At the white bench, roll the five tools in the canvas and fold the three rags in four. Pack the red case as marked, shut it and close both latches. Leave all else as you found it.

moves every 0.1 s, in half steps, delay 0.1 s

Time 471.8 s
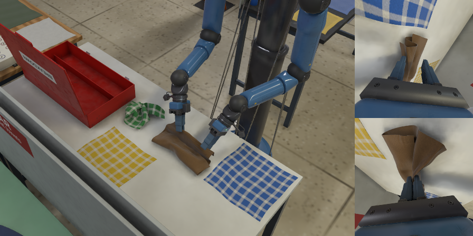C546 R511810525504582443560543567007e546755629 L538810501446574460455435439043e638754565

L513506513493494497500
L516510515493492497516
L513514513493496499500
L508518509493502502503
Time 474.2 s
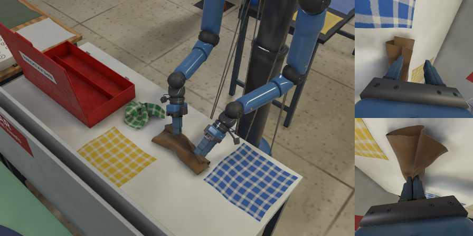C546 R508811521505583444560542567007e544755625 L531810491441566453455425451055e632755561

R486504486502500497500 L484502482
R488504490 L485502483
R492504491503500500500 L490500487
R495504493 L492500491
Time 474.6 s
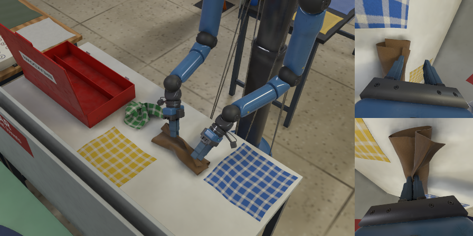C546 R505812519506583445561540568007e541754620 L528810487442566453455425451052e628755559

hold
hold
hold
hold
hold
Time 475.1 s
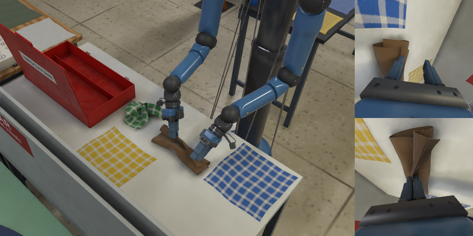C546 R505813518506584446561539569007e540754619 L527810486442566453455425451052e626755558

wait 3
R498500499
R497500498501500498500 L498500499
R494498495502500497500
R493498492504500495500 L497502498
R492500491507502495500 L498504496499498502500
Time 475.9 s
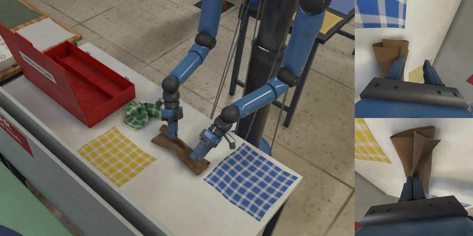C546 R504813517508585447562538569007e540754617 L527810486442566453455425451052e626755557

R490500490507502495500 L497502495
R492500491507500495500 L495502496
R492500491508500493500 L494502495
R491502493509500492500 L493502492
